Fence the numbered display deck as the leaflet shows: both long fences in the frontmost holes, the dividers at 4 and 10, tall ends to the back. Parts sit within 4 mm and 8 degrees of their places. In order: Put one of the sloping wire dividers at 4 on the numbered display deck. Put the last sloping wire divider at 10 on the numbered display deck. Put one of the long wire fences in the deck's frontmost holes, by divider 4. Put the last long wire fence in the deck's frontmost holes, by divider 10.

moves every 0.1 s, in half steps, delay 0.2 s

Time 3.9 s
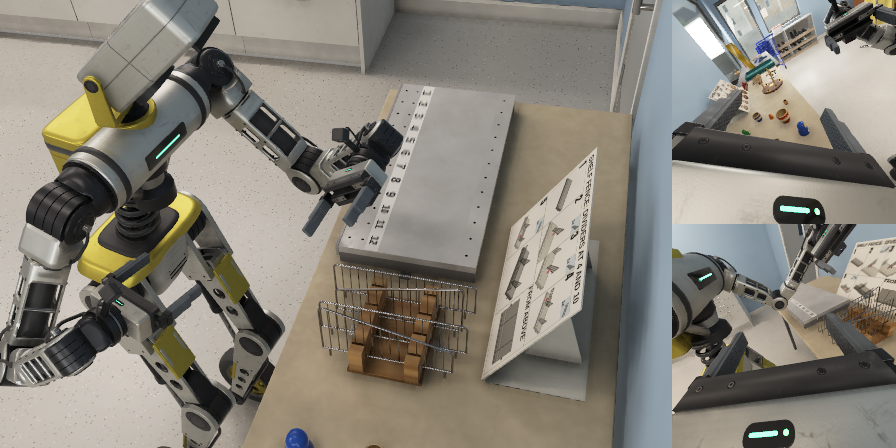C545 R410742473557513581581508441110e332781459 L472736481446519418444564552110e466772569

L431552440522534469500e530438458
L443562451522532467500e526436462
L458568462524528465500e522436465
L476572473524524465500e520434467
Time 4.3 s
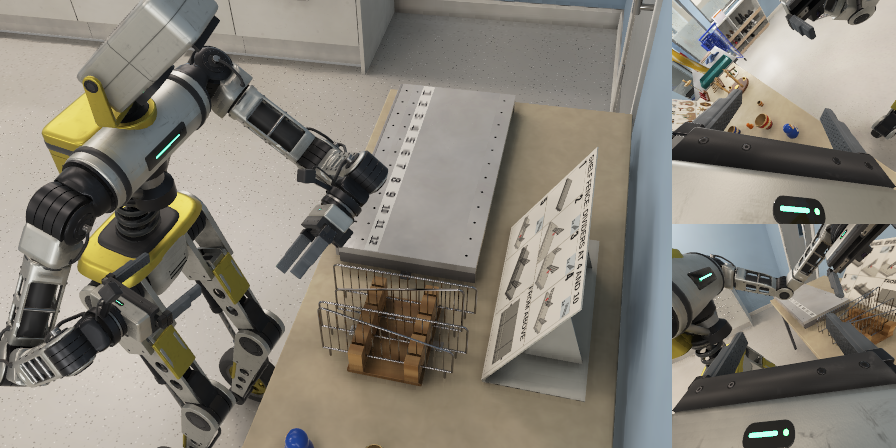C545 R410742473557513581581508441110e332781459 L455749467434549443481563576110e473759560

L493572484524522465500e516434471
L514570493524518463500e513434475
L530564500524514463500e507440478
L544556506522510465500e505442480
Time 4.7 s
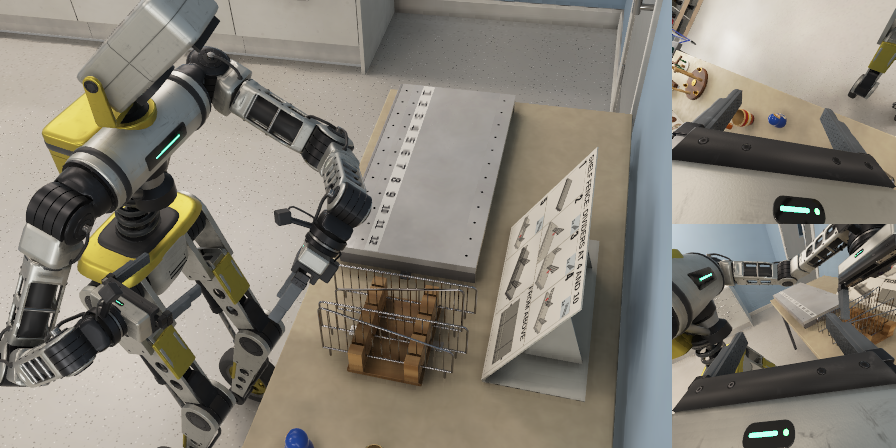C545 R410742473557513581581508441110e332781459 L455765464444575464509549587110e476745553

L555548511520508465500e505442484
L565538516520506465500e501446486
L571526518518504467500e499448486
L575516520516502469500e497454490
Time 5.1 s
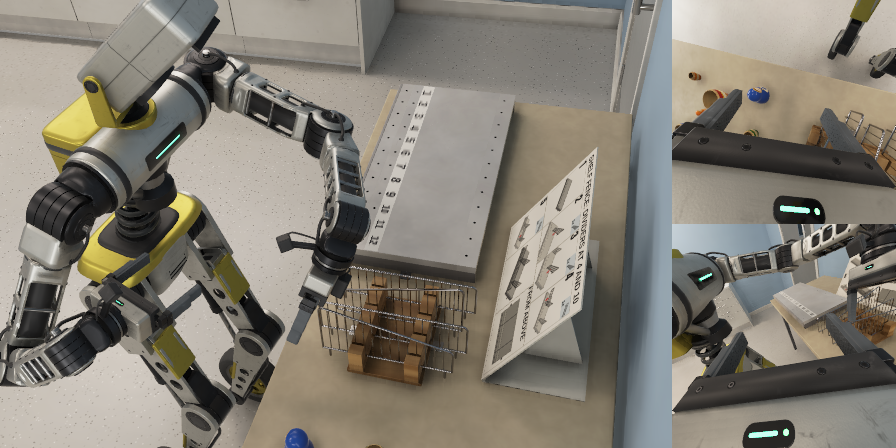C545 R410742473557513581581508441110e332781459 L468774467464591480525530592110e477732549

L575508522514500471500e500454492
Re500502498 L571500522513498473500e498458492
L567494520513498477500e494470492
L559488519509500479500e496468492
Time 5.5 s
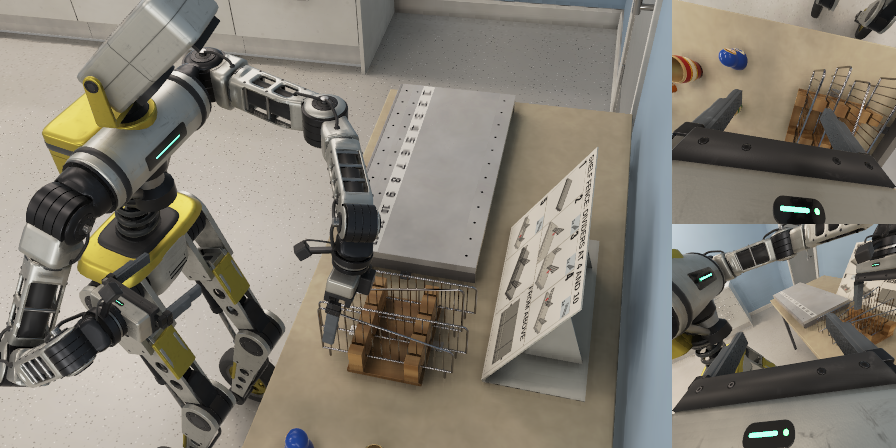C545 R410742473557513581581509441110e333782459 L482776471482598489529516594110e477723547

L551490517507498482500e498472496
L543488514507498486500
L531490510505498490500
L520494507504500494500
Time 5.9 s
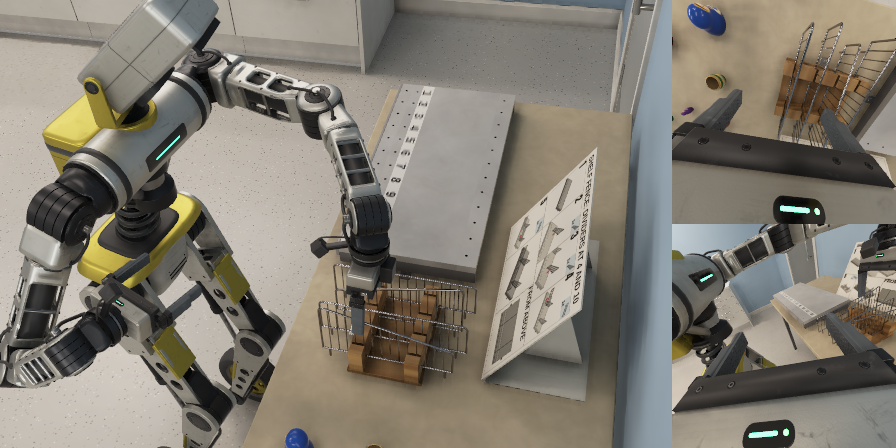C545 R410742473557513581581508441110e333781459 L494773474495600495530506595110e475717546

L510496503502500496500
L502498502
hold
L500500500
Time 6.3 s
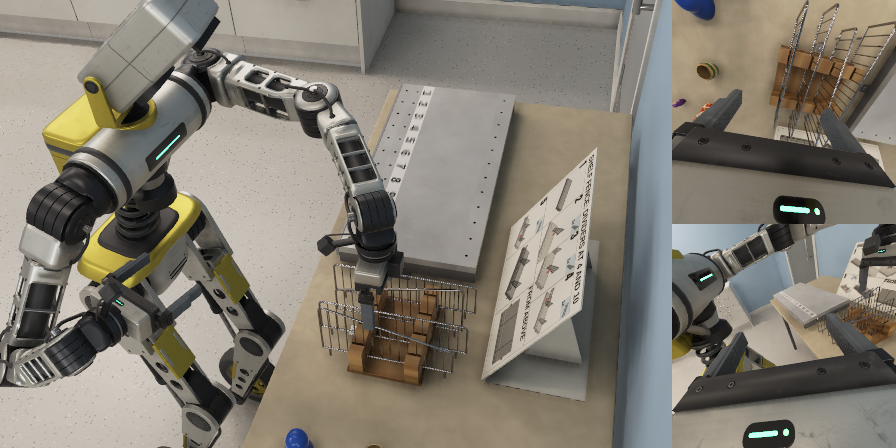C545 R410742473557513581581509441110e332781459 L496772475499600497530503595110e475716546

hold
L500506498500500500460
L500516500500500500460
L500528500500500500460
L500534500500500500460
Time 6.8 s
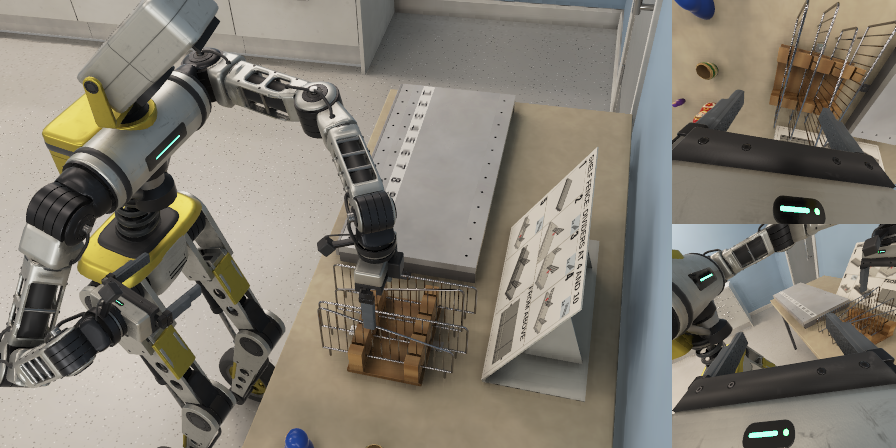C545 R410742473557513581581509441110e332781459 L496774475499600497530503595074e475717546

L500538498500500500465
L500538498
L498538500
L500534500
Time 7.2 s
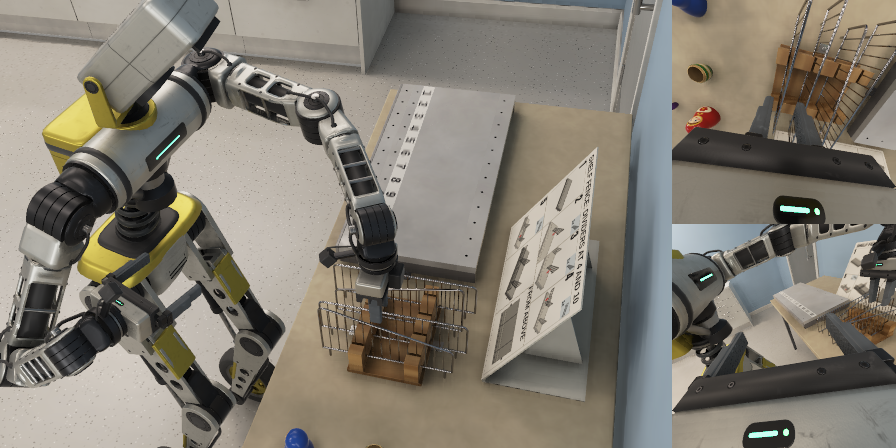C545 R410742473557513581581509441110e332781459 L496783475499600497530503595030e475721545

L500526500
L500514500
hold
hold
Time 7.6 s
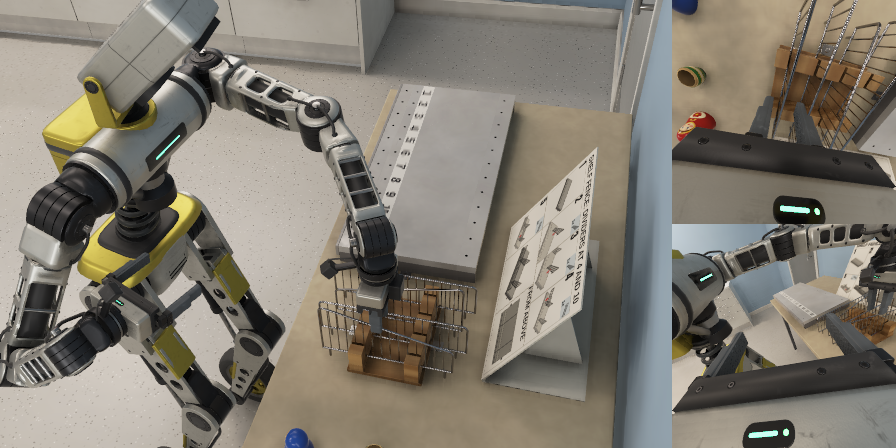C545 R410742473557513581581509441110e332781459 L496788475499600497530503595030e475724545

hold
hold
L498512500
L498524500
L498534500
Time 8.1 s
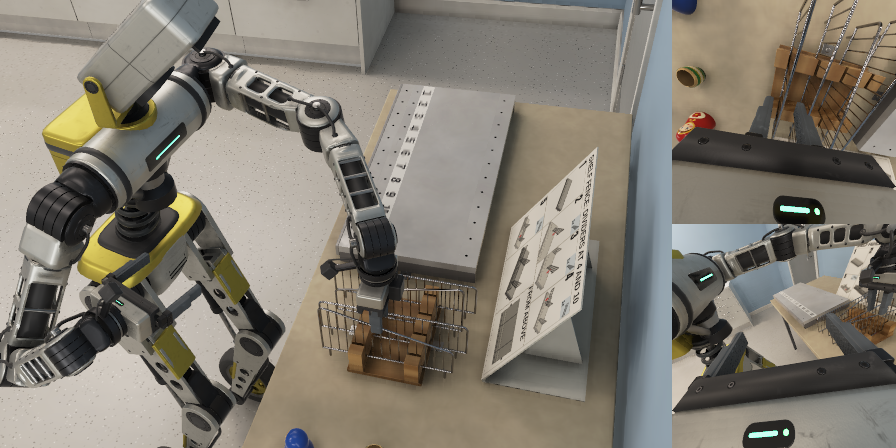C545 R410742473557513581581508441110e332781459 L496788475499600497530503595030e475725545

L498534500
L500526500
L500518500
L500510500
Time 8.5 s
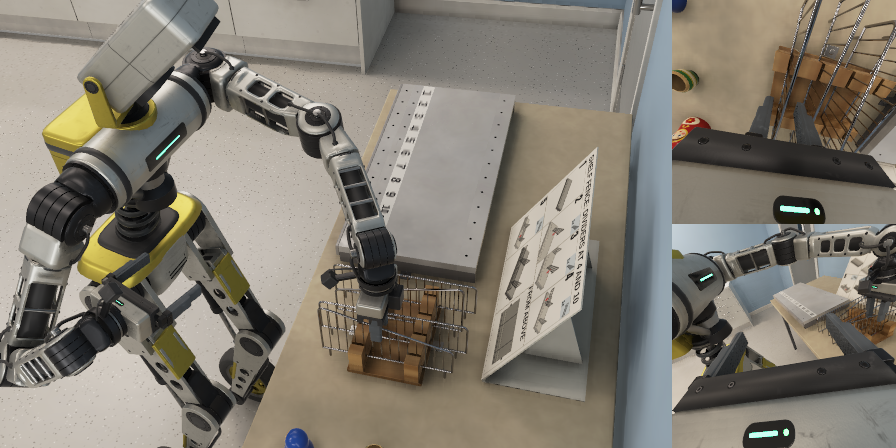C545 R410742473557513581581509441110e332781459 L496795475499600497529503595030e474728544

hold
hold
L500500500498498500470
hold
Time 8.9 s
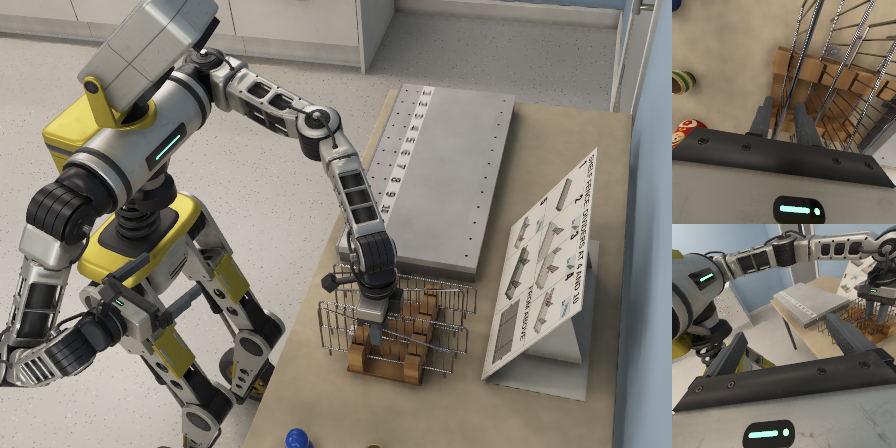C545 R410742473557513581581509441110e332781459 L496796475499600497530503595030e474729544

L502498500500500500500
hold
hold
hold
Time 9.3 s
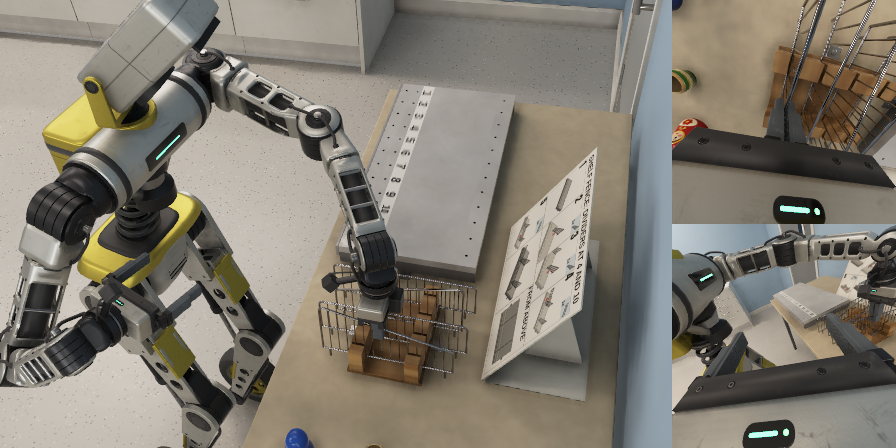C545 R410742473557513581581509441110e332781459 L496796475499600496529504596003e474729545

L500482500
L500462500
L500436500
L498416502
L498404500
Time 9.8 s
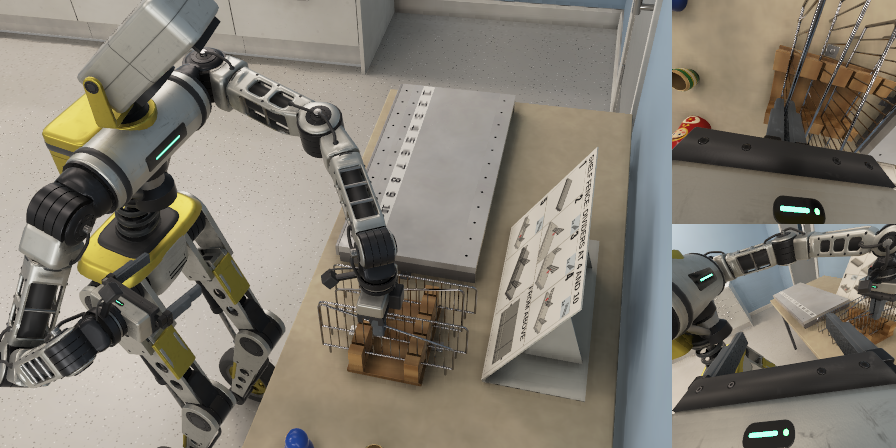C545 R410742473557513581581509441110e332781459 L496791475499600496529504596003e475725545

L500402500
L500404500
L500410500
L500430500
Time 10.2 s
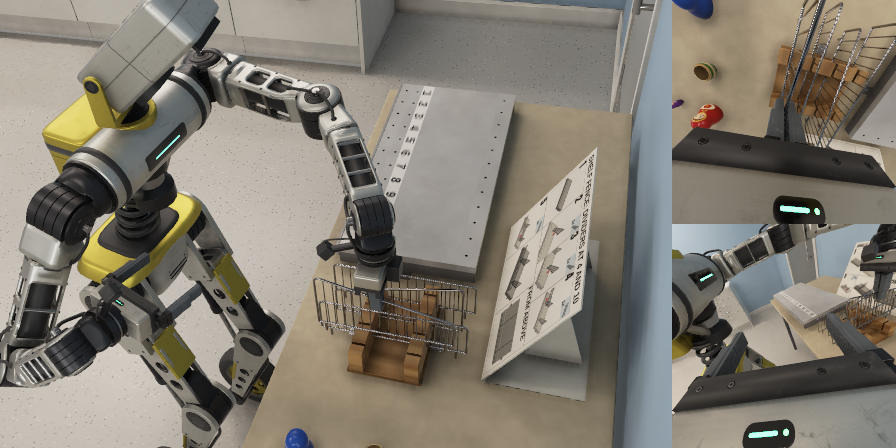C545 R410742473557513581581509441110e332781459 L496770475499600496529504596003e475714546

L500454500
L500476500
hold
hold
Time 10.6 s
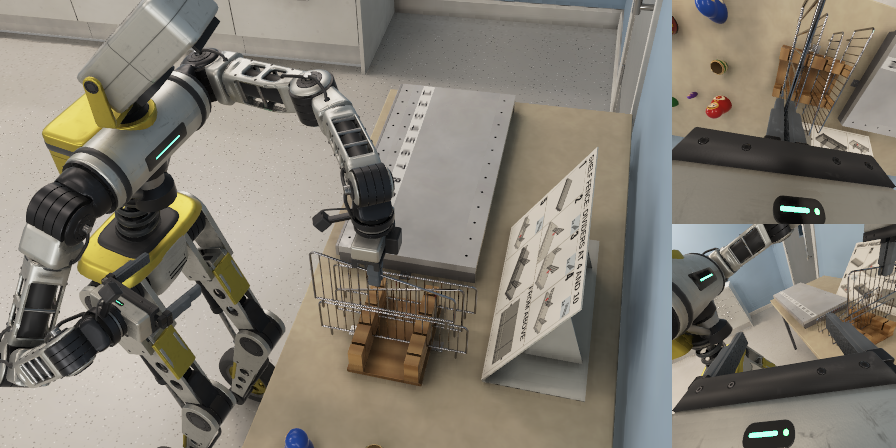C545 R410742473557513581581509441110e332781459 L496756475499600496529504596003e473708545

hold
hold
L505502520
L514502541500496500500
L524500569500488500500e544486576
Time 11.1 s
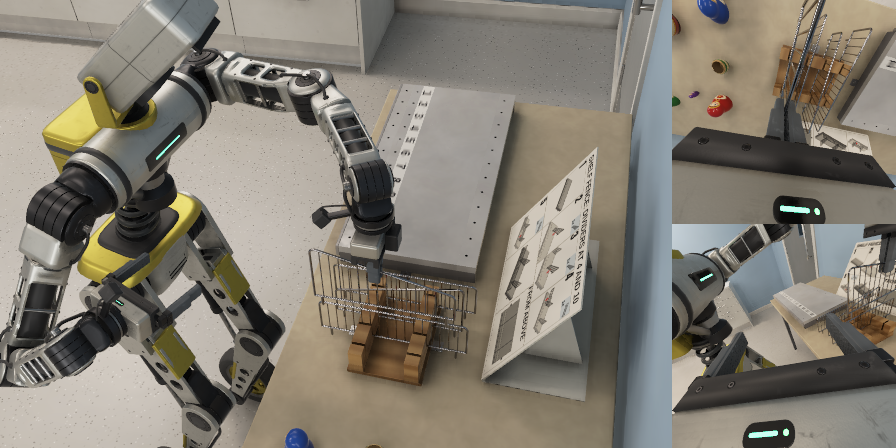C545 R410742473557513581581509441110e332781459 L496756477499600497529504596003e475708547

L529500589500478500500e547484594
L532502600500462500500
L532502602502450500500
L532502600502444502500
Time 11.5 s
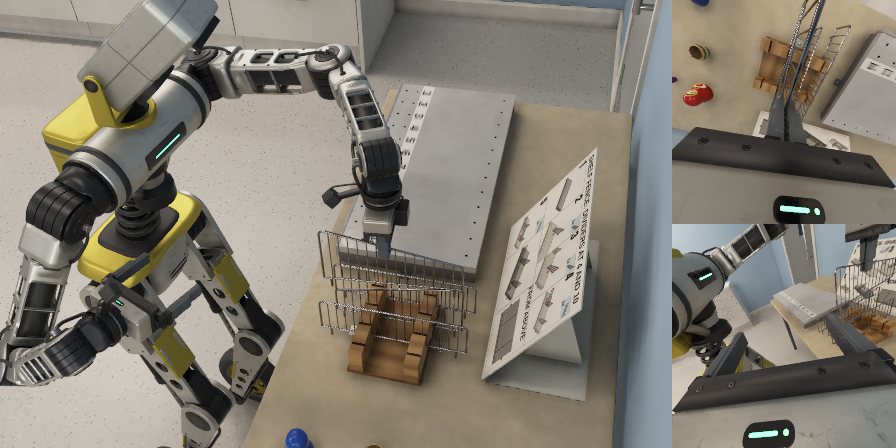C545 R410742473557513581581509441110e332781460 L503757497500600496507504600003e485706567

L534502600502438502500
L534502602502436502500
L532502602502436500500
L532504600502436500500
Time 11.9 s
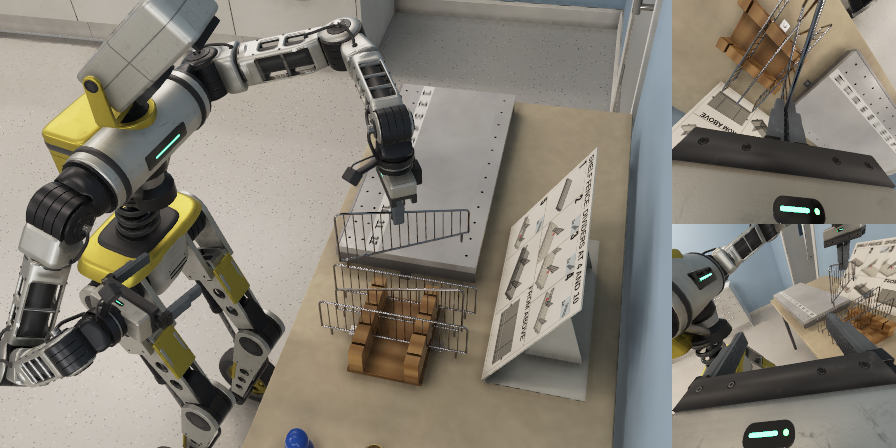C545 R410742473557513581581509441110e332781459 L510757517501600497467503594003e488705588

L534506600500436502500e491498583
L534506600500436502500
L532504600502436500500
L534506600502436500500
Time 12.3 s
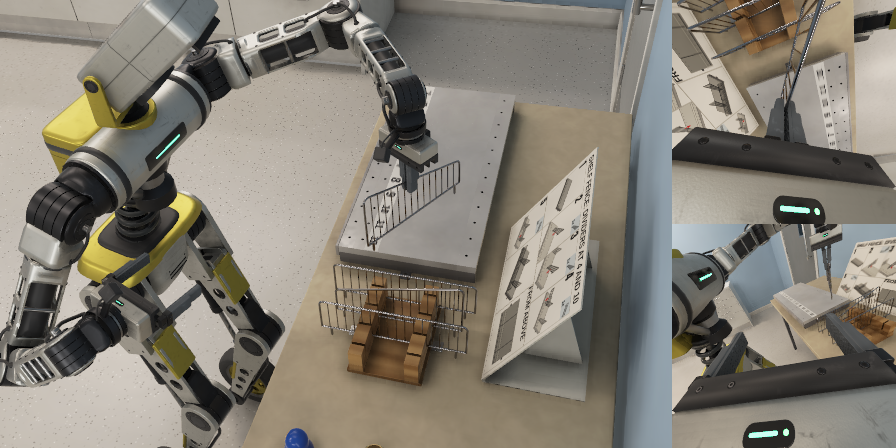C545 R410742473557513581581509441110e332781459 L517759539501600498426503567003e487706606

L534508602502438502500
L534510602500438502500
L532510600500436500500
L532510600502436500500e475508551
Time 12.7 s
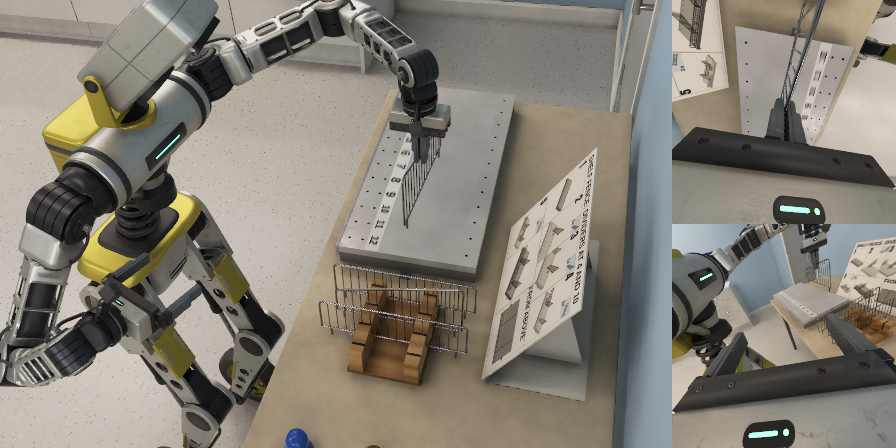C545 R410742473557513581581508441110e332781459 L524760561501600499403501525003e482708621

L534510600502436500500e476506543
L534510598500436500500e478512539
L532512598500438502500e480512533
L532514600500438502500
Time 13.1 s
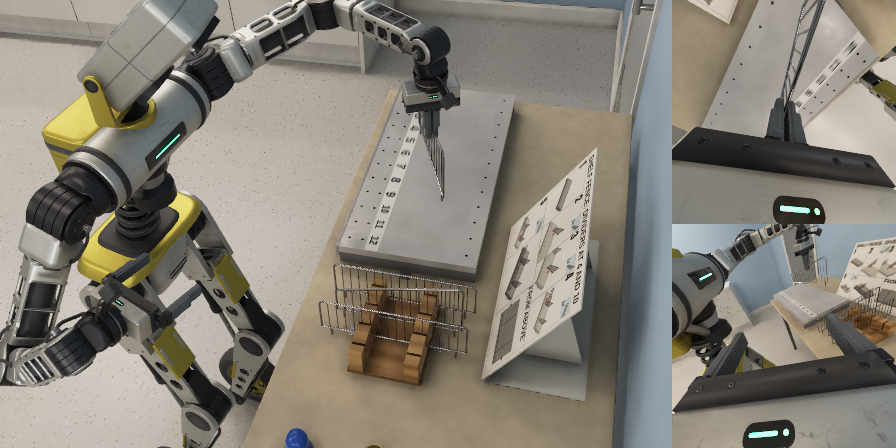C545 R410742473557513581581509441110e332781459 L531763583501600500403501476003e477711631

L534514598500436500500
L534516598500436500500
L534516598502438500500
L534518598502438500500
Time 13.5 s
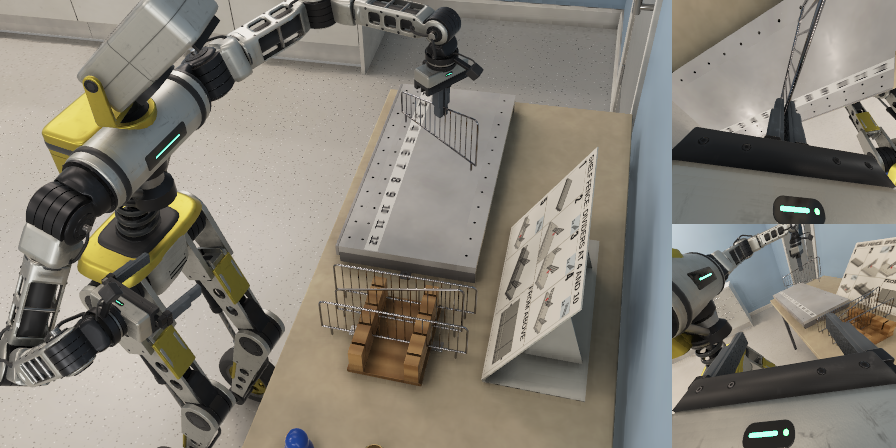C545 R410742473557513581581509441110e332781459 L539766605500600500425500434003e474713637

L532522598500442500500
L531530594500452500500
L531540588500464500500
L526550573502478498500
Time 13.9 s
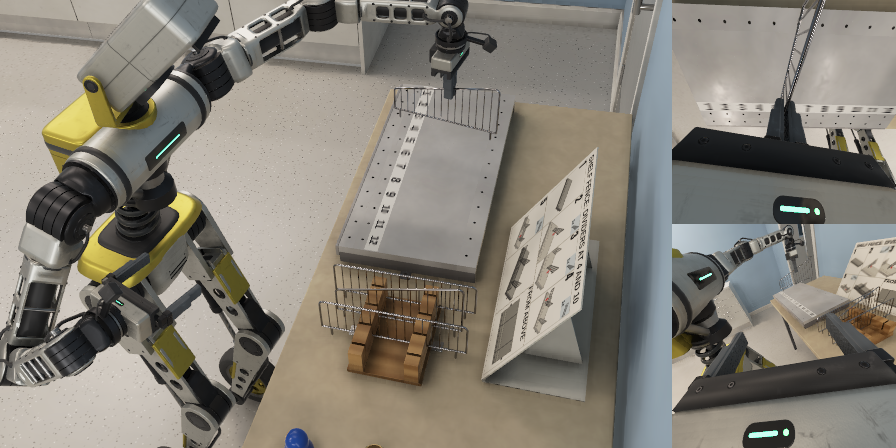C545 R410742474557513581581508441110e332781459 L546772629499600499463499407003e474716636

L519556553502490498500
L512548527
L504532508500500500500
L500514498
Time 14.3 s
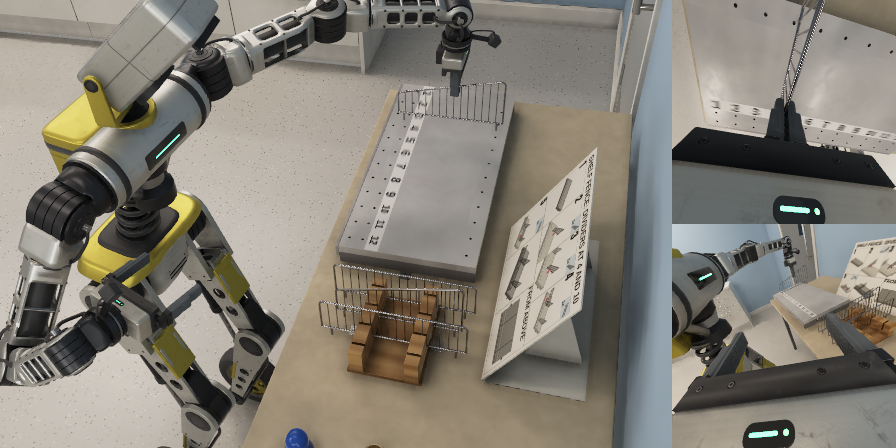C545 R410742474557513581581509441110e332781459 L550782639500600500471500404003e478721631

hold
L500500500
hold
hold
hold
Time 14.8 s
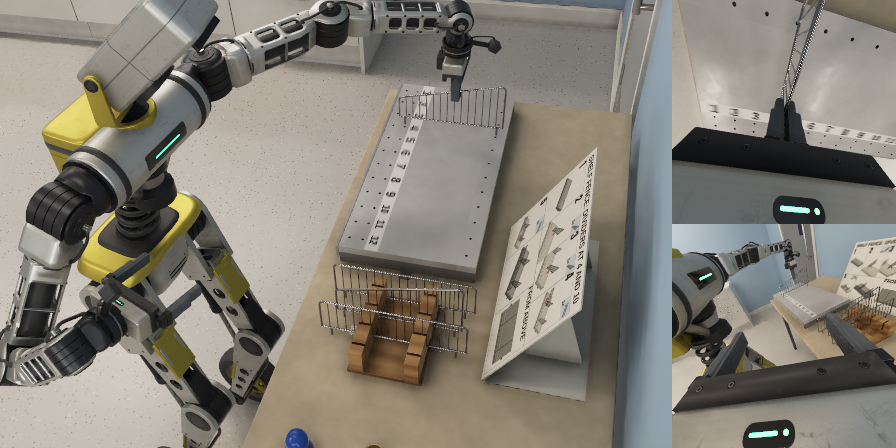C545 R410742473557513581581509441110e332781459 L550784639500600500471500404003e479722630

L498502500
L496506502500500498500
L498510502
L500512500
L500516498
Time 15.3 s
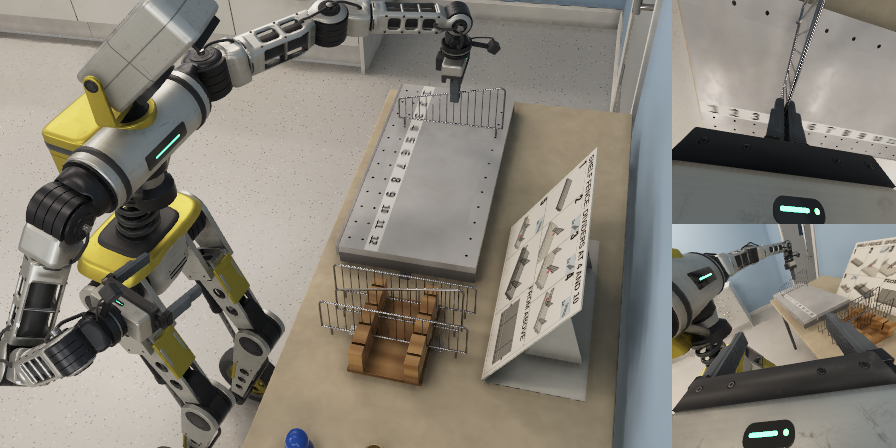C545 R410742474557513581581508441110e332781459 L549786639500600500471500404003e478722632

L500520500502500500500
L500520500504500500500
L500518498506500498500
L500512500
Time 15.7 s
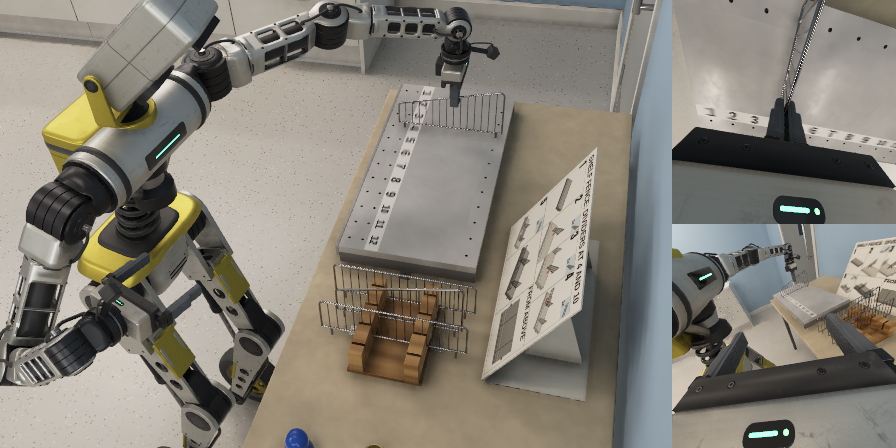C545 R410742473557513581581509441110e332781459 L549790639500600501471501404003e478723631

L500506500
hold
L500502500
hold
hold
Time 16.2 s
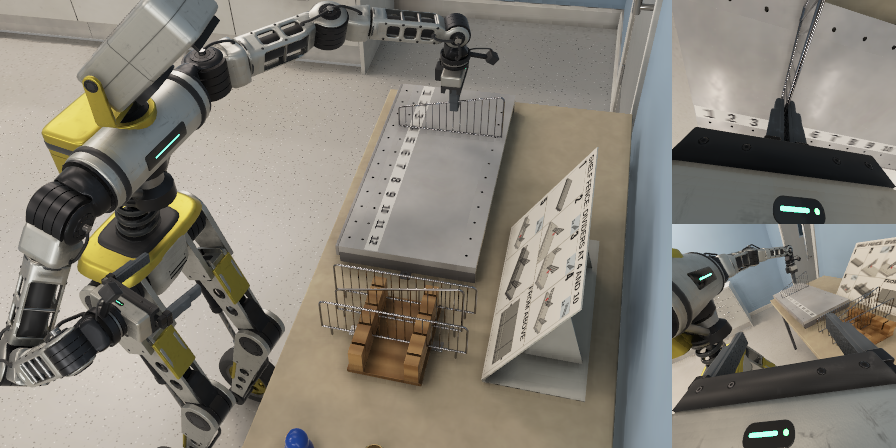C545 R410742473557513581581508441110e332781459 L549791639501600503471503404003e478724632

L500502500500500500527
hold
hold
hold
hold
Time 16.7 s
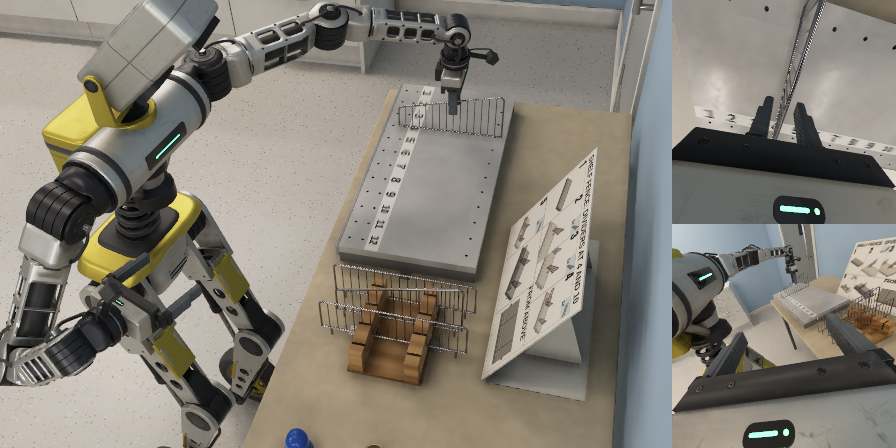C545 R410742473557513581581509441110e332781459 L549792639501600503471503404030e478724632

hold
L500480500
L500458498
L495434484e493468512
L490422466e485464519
L481432441e479470523
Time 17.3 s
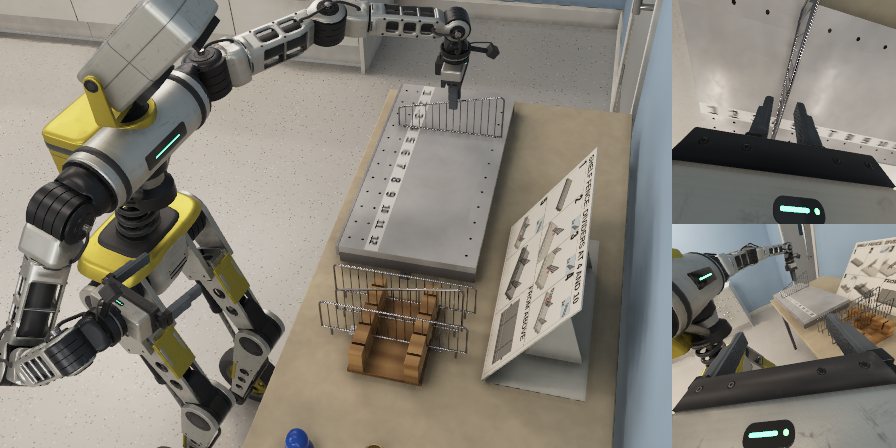C545 R410742473557513581581508441110e332781459 L549783638501600503471503404030e476720634

L473452419
L473470405498500496500
L472482401496500492500
L472490399493500486500
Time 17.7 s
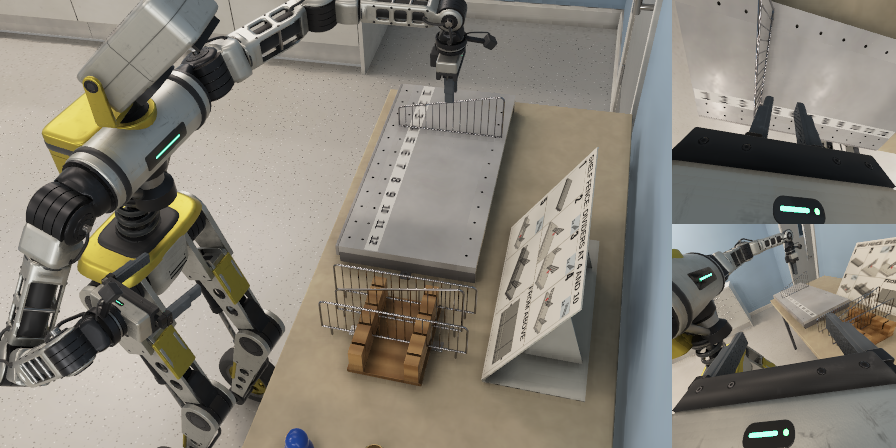C545 R410742473557513581581509441110e332781459 L543771619504600502471503404030e472715638

L474494397493500480500
L474498397491500478500
L474498397491500478500
L472500397491500480500e504496496
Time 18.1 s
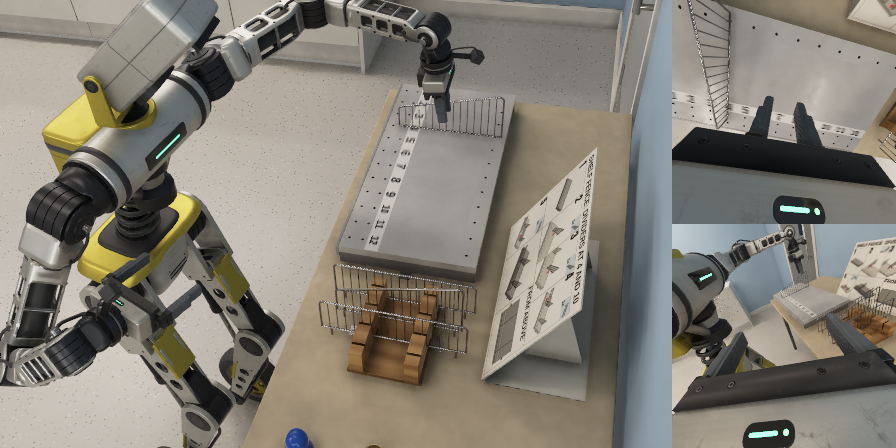C545 R410742473557513581581508441110e332781459 L538770599517599498471503404030e470716642

L474500395491500478500e509492489
L474500397491500478500e515488481
L474502397491500478500
L474500397491500478500
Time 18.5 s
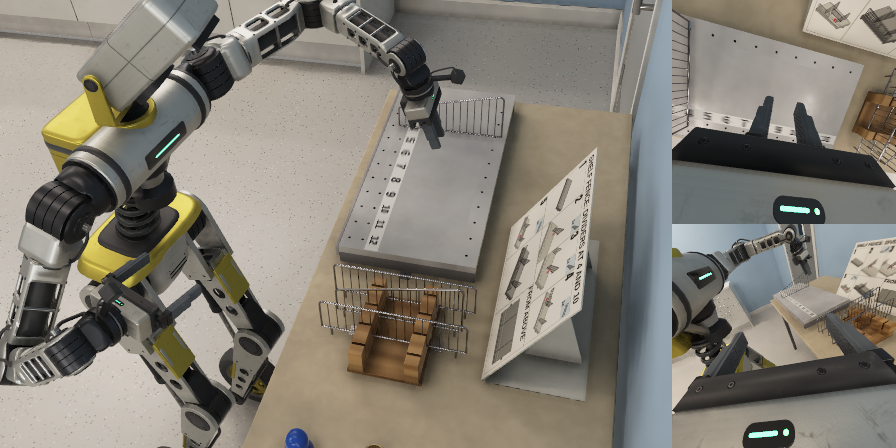C545 R410742473557513581581509441110e332781460 L532770576533594492472501404030e472714639

L472502397491500478500
L472502399491500478500
L472502399491500478500
L474502397491500478500
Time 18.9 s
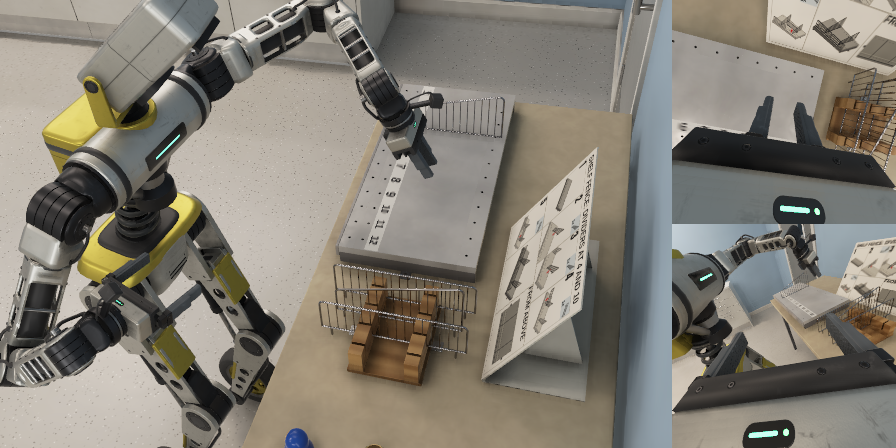C545 R410742473557513581581508441110e332781459 L526770554548587486472500404030e478713630

L472502397491500478500e537496418
L472504399491500478500e533494414
L472504399491500478500
L472508399491500478500
